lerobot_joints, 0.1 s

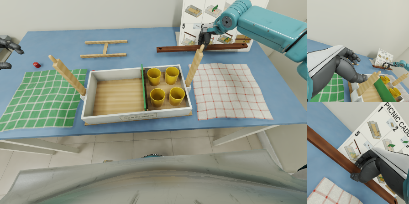R joints 85 42 -82 73 58 -55 39, 670 -297 82, 0 0 -100, 100 -3 0, 25, tips 15 26 124, 21 66 125, 4 66 125. L joints 68 99 -73 103 -4 44 163, 442 364 261, 3 -95 -31, -100 -3 -1, 50, tips 15 -14 125, 21 -79 126, 4 -79 126. Torso joints 275. Base. Camera 145 -5 491, 47 -4 -88, -8 -100 0
{"right_j1.pos": 85.2, "right_j2.pos": 42.5, "right_j3.pos": -81.8, "right_j4.pos": 72.8, "right_j5.pos": 58.3, "right_j6.pos": -55.4, "right_j7.pos": 39.4, "right_grip.pos": 26, "right_thumb_x.pos": 14.8, "right_thumb_y.pos": 26.3, "right_thumb_z.pos": 124.0, "right_index_x.pos": 20.9, "right_index_y.pos": 65.7, "right_index_z.pos": 125.0, "right_middle_x.pos": 4.3, "right_middle_y.pos": 66.5, "right_middle_z.pos": 125.0, "left_j1.pos": 68.3, "left_j2.pos": 99.4, "left_j3.pos": -72.9, "left_j4.pos": 103.2, "left_j5.pos": -4.4, "left_j6.pos": 44.3, "left_j7.pos": 162.9, "left_grip.pos": 52, "left_thumb_x.pos": 15.1, "left_thumb_y.pos": -13.8, "left_thumb_z.pos": 124.7, "left_index_x.pos": 21.4, "left_index_y.pos": -79.0, "left_index_z.pos": 125.8, "left_middle_x.pos": 3.6, "left_middle_y.pos": -79.0, "left_middle_z.pos": 125.6, "t1.pos": 275.4, "forward.pos": 0.0, "left.pos": 0.0, "turn_left.pos": 0.0}

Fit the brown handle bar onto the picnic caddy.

{"right_j1.pos": 87.3, "right_j2.pos": 43.1, "right_j3.pos": -80.9, "right_j4.pos": 77.1, "right_j5.pos": 58.2, "right_j6.pos": -59.8, "right_j7.pos": 41.6, "right_grip.pos": 10, "right_thumb_x.pos": 16.3, "right_thumb_y.pos": 44.3, "right_thumb_z.pos": 119.0, "right_index_x.pos": 20.4, "right_index_y.pos": 53.1, "right_index_z.pos": 121.2, "right_middle_x.pos": 4.5, "right_middle_y.pos": 60.8, "right_middle_z.pos": 122.4, "left_j1.pos": 68.2, "left_j2.pos": 99.4, "left_j3.pos": -72.9, "left_j4.pos": 103.2, "left_j5.pos": -4.4, "left_j6.pos": 44.3, "left_j7.pos": 162.9, "left_grip.pos": 52, "left_thumb_x.pos": 15.1, "left_thumb_y.pos": -13.9, "left_thumb_z.pos": 124.7, "left_index_x.pos": 21.5, "left_index_y.pos": -79.0, "left_index_z.pos": 125.8, "left_middle_x.pos": 3.6, "left_middle_y.pos": -79.1, "left_middle_z.pos": 125.6, "t1.pos": 275.5, "forward.pos": 0.0, "left.pos": 0.0, "turn_left.pos": 0.0}
